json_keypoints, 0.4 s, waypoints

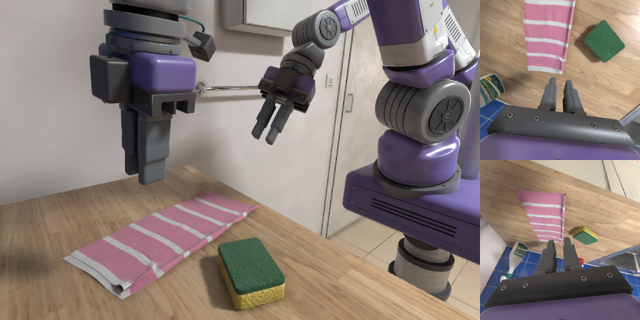R 198 406 1072, -1 57 -82, -89 -38 -26, 18. L 134 653 1078, 17 4 -98, -96 -20 -17, 18. Camera -154 749 1178, 74 -60 -31, -63 -78 1
{"right": {"points": [199.3, 337.3, 1170.8, 215.4, 413.3, 1077.3, 181.5, 398.9, 1067.5]}, "left": {"points": [113.9, 648.5, 1195.8, 116.1, 649.7, 1074.3, 152.3, 657.2, 1080.9]}}

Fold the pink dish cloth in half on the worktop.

{"done": true}
